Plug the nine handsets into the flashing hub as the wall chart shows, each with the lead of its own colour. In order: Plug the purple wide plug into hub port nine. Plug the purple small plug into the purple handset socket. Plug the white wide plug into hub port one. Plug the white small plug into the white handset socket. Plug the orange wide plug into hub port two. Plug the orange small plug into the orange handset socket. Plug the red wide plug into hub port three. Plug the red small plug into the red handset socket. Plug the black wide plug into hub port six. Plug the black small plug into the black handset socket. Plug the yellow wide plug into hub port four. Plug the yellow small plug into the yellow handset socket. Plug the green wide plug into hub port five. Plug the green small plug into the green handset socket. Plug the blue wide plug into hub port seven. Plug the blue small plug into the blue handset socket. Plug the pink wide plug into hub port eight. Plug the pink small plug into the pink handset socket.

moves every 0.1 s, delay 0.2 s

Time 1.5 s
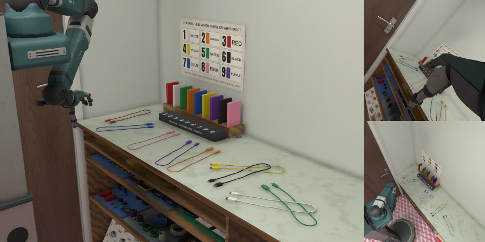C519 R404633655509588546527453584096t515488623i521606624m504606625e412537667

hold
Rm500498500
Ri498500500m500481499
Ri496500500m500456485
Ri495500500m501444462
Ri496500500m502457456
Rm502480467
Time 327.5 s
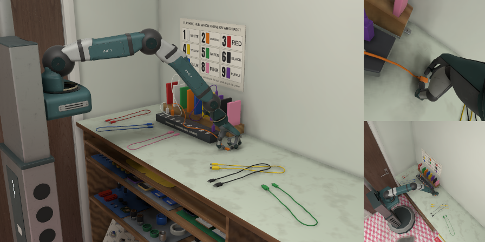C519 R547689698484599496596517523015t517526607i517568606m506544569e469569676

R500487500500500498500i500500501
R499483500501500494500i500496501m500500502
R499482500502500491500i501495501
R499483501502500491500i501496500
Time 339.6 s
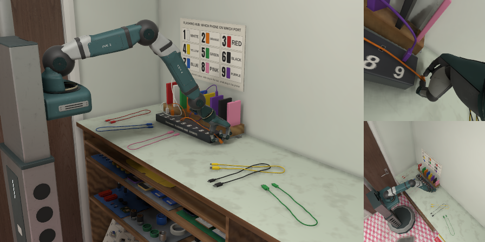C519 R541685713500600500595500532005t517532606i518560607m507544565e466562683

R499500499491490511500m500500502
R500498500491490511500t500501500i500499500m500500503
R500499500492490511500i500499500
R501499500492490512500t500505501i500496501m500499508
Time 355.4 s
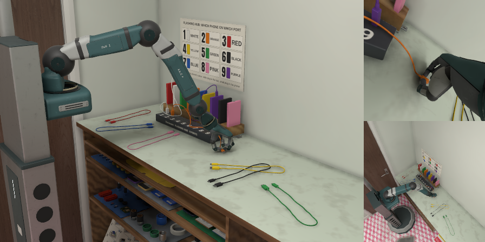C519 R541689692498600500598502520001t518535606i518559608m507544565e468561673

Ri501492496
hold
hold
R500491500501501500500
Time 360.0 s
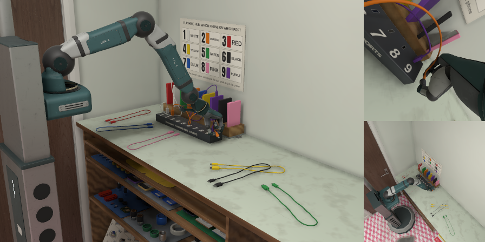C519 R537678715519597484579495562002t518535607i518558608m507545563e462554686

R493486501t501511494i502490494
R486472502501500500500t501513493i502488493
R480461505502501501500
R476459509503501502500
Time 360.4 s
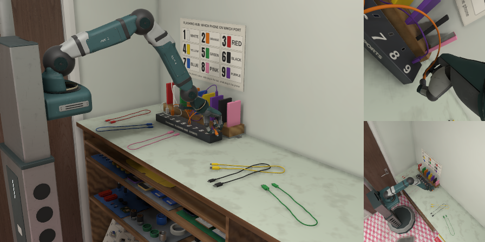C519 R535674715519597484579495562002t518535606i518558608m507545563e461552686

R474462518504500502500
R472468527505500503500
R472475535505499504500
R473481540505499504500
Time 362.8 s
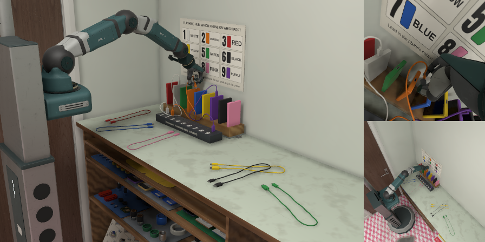C519 R515643800496599513579496561002t517535606i518558608m507545563e443555715

R500501500
hold
R497500503501500500500
R493500510501500501500
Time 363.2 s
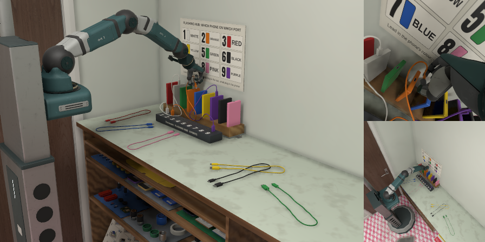C519 R515644800496599514579495560002t517535606i518558608m507545563e443555715

R490500513502500501500
R491501512502500501500
R494502508
R497504503
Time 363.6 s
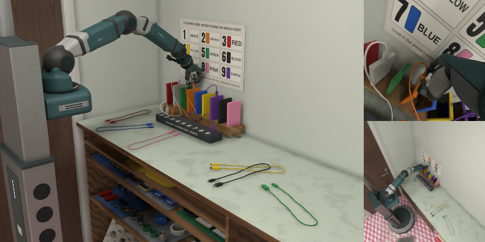C519 R512644804495599516580495560002t517535606i518558608m507545563e442555716

R500504500
R502504498t502513493
R503503496
R503502495499500500500
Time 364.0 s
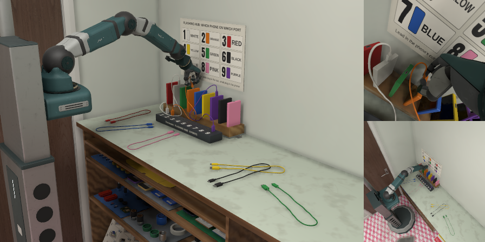C519 R512645806494599516580495560002t517535606i518558608m507545563e441556717

R504502495
R504502495
R503502496
R502502497
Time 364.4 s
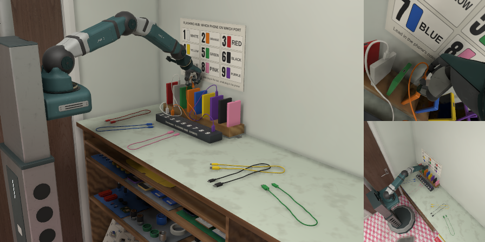C519 R513645804495599515580495560002t518535606i519558608m507545563e442556717

hold
hold
hold
R501505498499499499500t502516491i503486492
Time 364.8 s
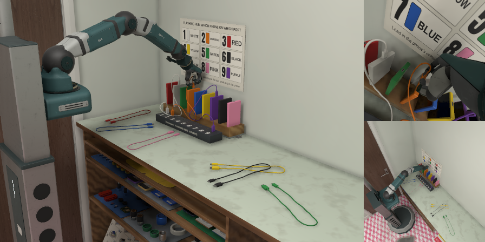C519 R513645803495599515580495560002t519535606i519558608m507545563e442556716

R502508498498498499500i503485491
R502510498t501517490
R501512498t500517491
R501512499
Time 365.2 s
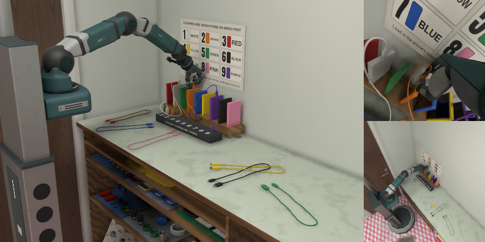C519 R514645803496599514579494562002t520535606i518558607m507545563e442557717

R501512499
R501511499
R501510499
R501508499
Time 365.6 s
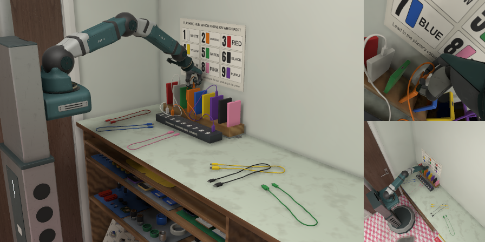C519 R514647803496599514579494562002t520535606i519558607m507545563e442557717

R501508499
R501508499
hold
R500507500
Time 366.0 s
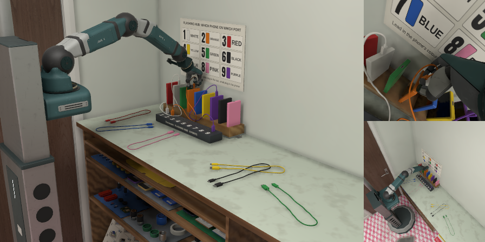C519 R514647802496599514579494561002t519535606i519558607m507545563e443558717

R500506501
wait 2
R499506501502503502500
R499506501504506504500
R499506502
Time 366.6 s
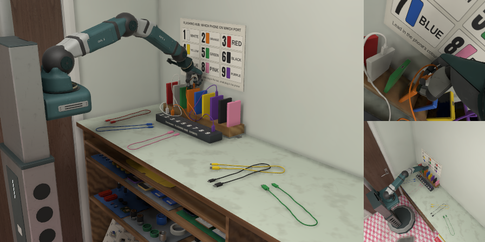C519 R514647802496599514579494561002t519535606i519558607m507545563e443558717

R498506502
R498506503
R498507503
R498509502
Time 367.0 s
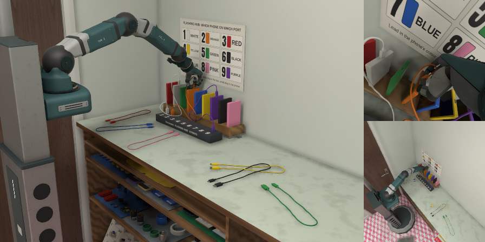C519 R514647803494598518582494557002t518535606i518558607m507545563e442557717

R499512502
R499512501
R499511501500500501500
R499510502
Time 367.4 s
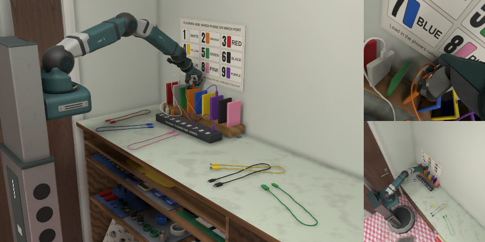C519 R513648804494598518582494557002t518535606i518558608m507545563e442558717

hold
hold
R498508502
hold
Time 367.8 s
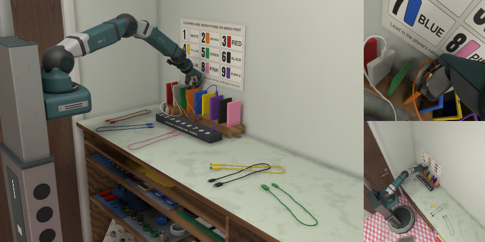C519 R513649804494598519582494557000t518536605i518558607m507545563e442559717

hold
R500506500t503514494
R501505499
R501505499
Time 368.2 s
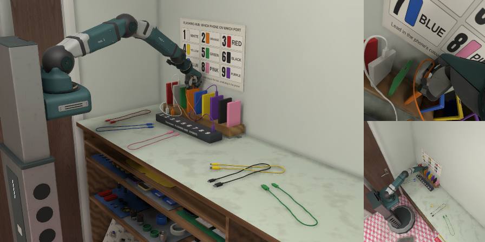C519 R513649804494598519582494557000t517537604i519558607m507545563e442559717

hold
hold
R501505499497497499500
R501505498495494497500
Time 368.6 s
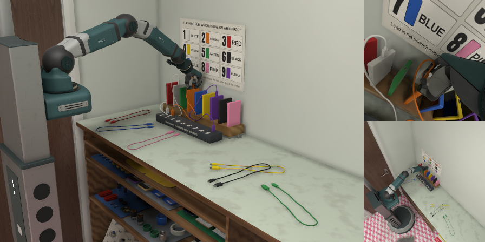C519 R513649804494598519582494557000t518537605i519557607m507545563e442559717

R501505498496495498500
R501506498
R501509499
R501511499
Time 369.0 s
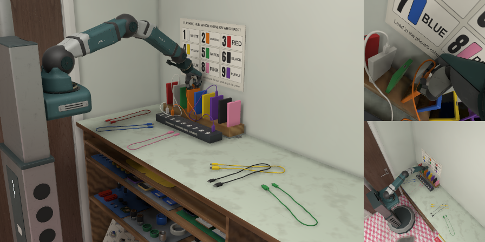C519 R513649803496599514578495562000t519537605i519557607m507545563e443559717

R500511499
R501511499
R501511499
R501511498
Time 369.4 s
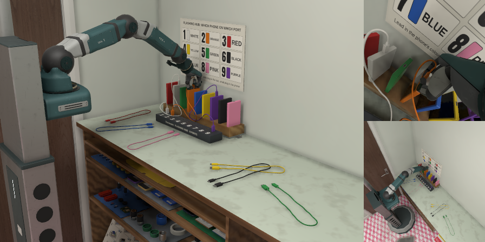C519 R514649803496599514578494562000t519537605i519557607m507545563e443560717

hold
R501511498t500514493
R501511498499500500500
hold
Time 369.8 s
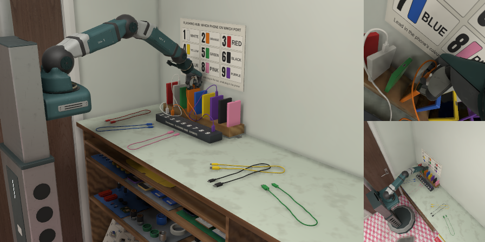C519 R514649803496599514579494562000t520537604i519557606m507545563e443560717

R500510500
R499510501
R499510501500500501500
hold
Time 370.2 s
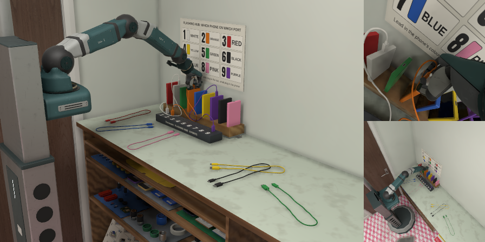C519 R514650803496599514578494562000t519536604i519557606m507545563e443560717

hold
R500508500500501501500t500512495i502488494
R500505499t500510497i502490496
R501502500500501501500t500509497i500491496
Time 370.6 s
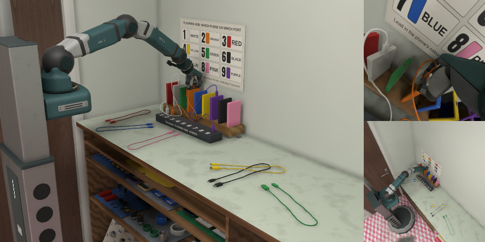C519 R514650803496599515579494561000t519536604i520557607m507545563e443559717

R500500500t500506498i498493497
Rt500502499i500498499
Rt501499499i503500499
Rt501498499i503502499
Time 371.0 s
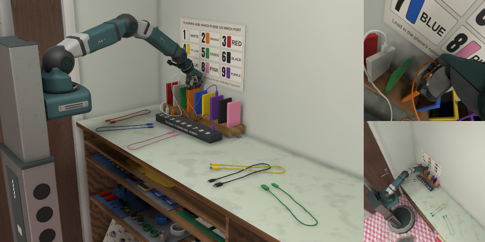C519 R514649803495599515580495560001t518536605i518557607m507545563e443559717

R500501501
Rt500499500
hold
R500497502
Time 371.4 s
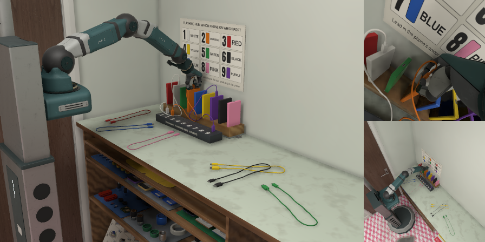C519 R514649802495599515580495560003t519534604i521558606m507545563e443558717

R500493502i501502501
R501491501
R501490501
R501493501i500502500
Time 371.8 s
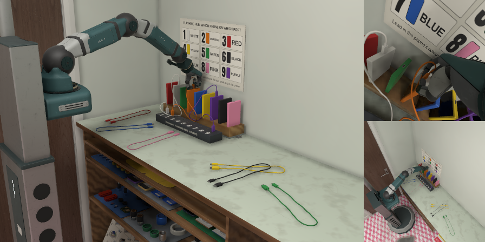C519 R514648803495599515580495560004t519533605i522559607m507545563e442557717

Rt500500499
Ri500503500
Rt498500501i497501500m500498512
Rt499502501i497498500m500498510
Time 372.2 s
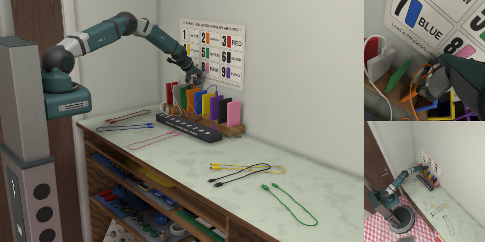C519 R514646803495599515579495561004t519533604i522559607m507545563e442557716

Rt499505500i497496499m500499505
Rt500506498i499495498m500500497
Rt501507498i501495498m500500497
Rm500500497
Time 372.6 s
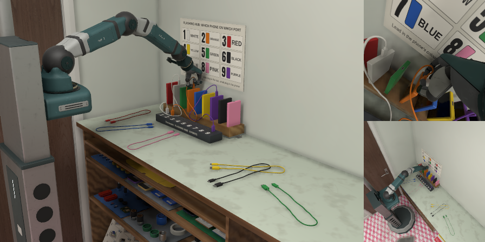C519 R514646803495599515579495561002t517534606i518558607m507544570e442557716

Ri501494497m500500497
hold
Rt500506497m500500497
Rt500508496i501493496
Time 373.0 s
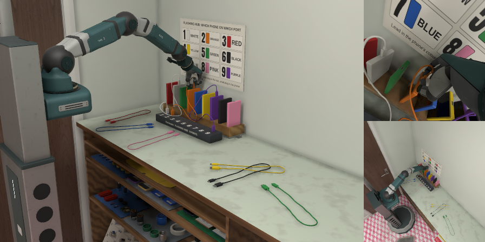C519 R514646803495599515579495560001t518534606i519558608m507543566e442557716

Rt501513493i502488493m500501498
R500501500t502516491i503486491
R500502500t501517491i503485491m500501499
R500504500m500501499
R500505500
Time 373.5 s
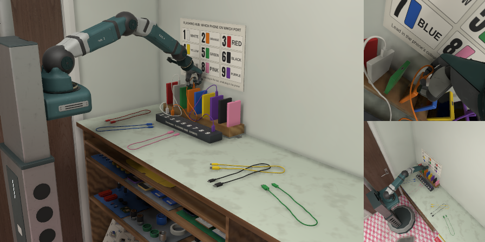C519 R514646803495599515579495560001t518534606i518558608m507544564e442557716

R500506500
R500507500
R500508500
hold
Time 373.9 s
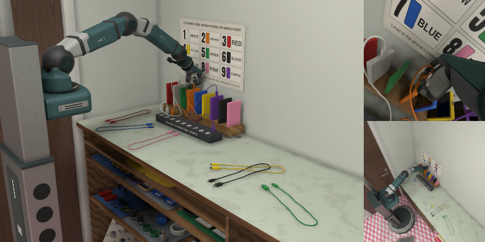C519 R514646803496599515580494560002t518535606i519558608m507545563e442557716

R500509500
hold
hold
hold
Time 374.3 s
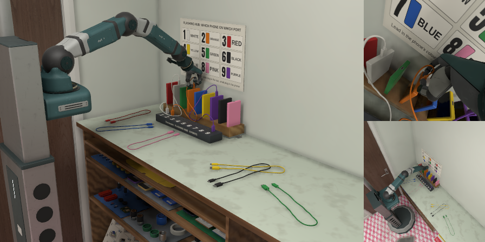C519 R514646803496599515580494560002t517535606i519558608m507545563e442557717

R500503500
R500501500t501512493i501488493
R500500501t500504498i500496498
Rt501499500i501501500
